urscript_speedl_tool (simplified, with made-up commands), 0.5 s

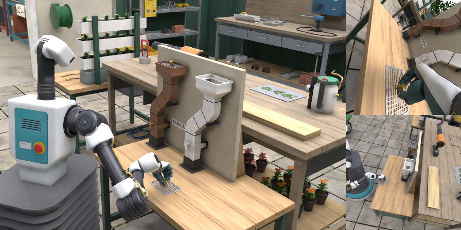R -21 970 1597, 37 92 12, -1 -13 99, 14, tips 15 32 124, 21 59 125, 4 62 125, -13 56 122, -28 57 109. Base. Camera 1059, 1 37 93, 100 -2 0

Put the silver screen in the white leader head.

speedl(in_tool([0.000, 0.001, 0.001, 0.00, 0.00, 0.00]), a=5)
rq_move(255)
set_thumb([0.000, 0.000, 0.000])
set_index([0.000, 0.000, 0.000])
set_middle([0.000, 0.000, 0.000])
set_ring([0.000, 0.000, 0.000])
set_little([0.000, 0.000, 0.000])
set_base([-0.039, -0.053, 0.238])
